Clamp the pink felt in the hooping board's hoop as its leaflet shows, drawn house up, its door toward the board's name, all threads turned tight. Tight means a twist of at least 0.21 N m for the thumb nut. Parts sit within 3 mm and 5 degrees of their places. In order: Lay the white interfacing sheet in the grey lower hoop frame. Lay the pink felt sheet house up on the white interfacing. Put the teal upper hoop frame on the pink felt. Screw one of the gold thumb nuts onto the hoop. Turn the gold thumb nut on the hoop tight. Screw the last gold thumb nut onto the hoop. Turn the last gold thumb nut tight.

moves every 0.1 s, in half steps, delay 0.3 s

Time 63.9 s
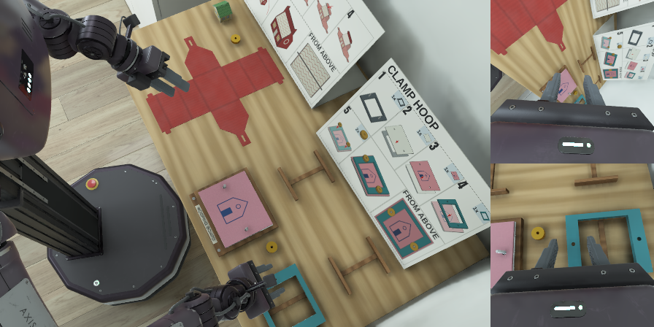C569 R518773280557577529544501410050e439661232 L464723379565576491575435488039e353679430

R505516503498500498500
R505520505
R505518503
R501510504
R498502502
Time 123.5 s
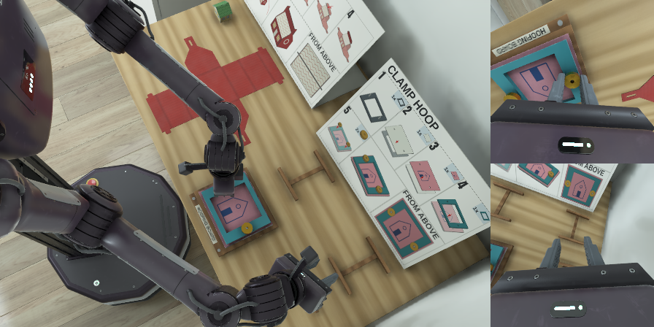C569 R542738281563571531567470432040e429695300 L488774339500600501511499599025e434686395

L498498502500614500500
L498498502500614500500
L498498502500614500500
L498500502500614500500
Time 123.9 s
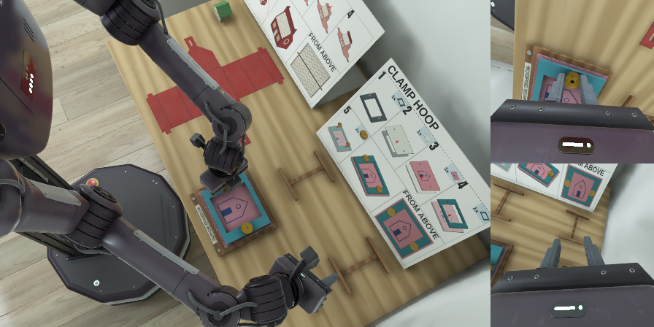C569 R542738281563571531567470432040e429695300 L488775339500600500589500545025e445678396

L498500502500614502500
L498500502500614502500
L498500502500614500500
L498500502500614500500
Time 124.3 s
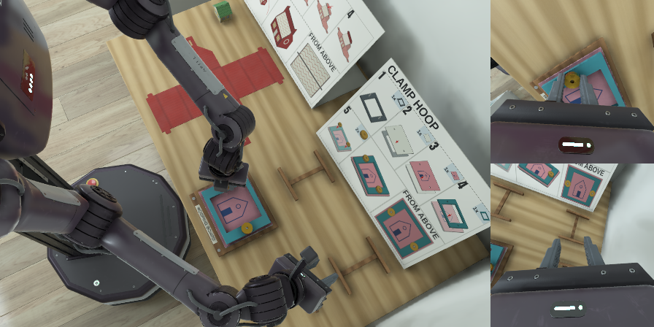C569 R542738281564571531567470432040e429694300 L488775339500600500592500460025e450672395

L498500502500614500500
L498500502500612500500
L498500502500614500500e519468479
L498500502500614500500
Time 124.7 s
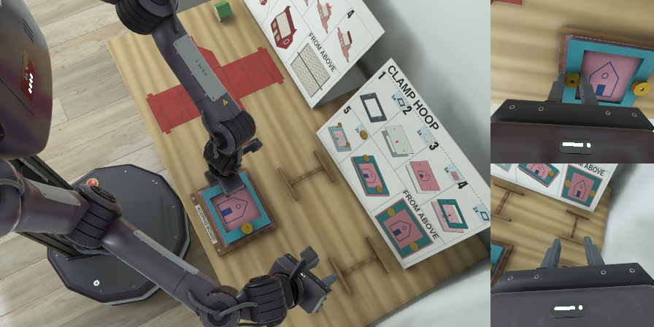C569 R542738281563571531567470432040e429694300 L488775339500600500528500404025e454666393

L498500502500614500500e509482484
L498500502500614500500e503494491
L498500502500614500500e499500494
L498500502500616500500e497502494
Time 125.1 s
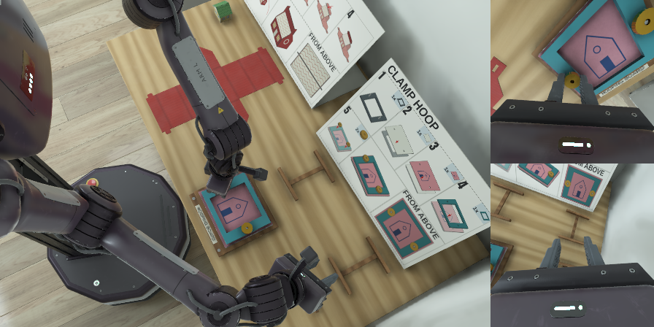C569 R542738281563571531567470432040e429695300 L488775339500600500444500417025e458660390

L498500502500616500500e497502494
L498500502500614500500e499500492
L498500502500614500500
L498500500500614500500
